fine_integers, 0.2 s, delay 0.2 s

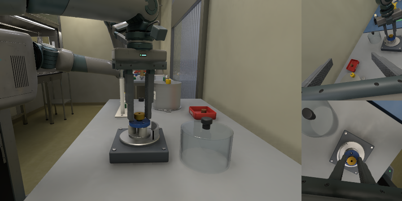R 681 -92 948, -1 -1 -100, -80 -60 2, 37. L 600 262 1172, 81 -38 -44, -56 -74 -37, 128. Base. Camera 822 -513 1088, -25 94 -22, 97 25 0
68146,-9173,94771,27978,-13888,-80,3690,59996,26226,117220,24146,-11220,16514,12800,0,0,0

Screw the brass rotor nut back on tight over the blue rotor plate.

68162,-9123,94743,31252,1124,11,3689,59981,26230,117228,24146,-11221,16512,12800,-12,15,5
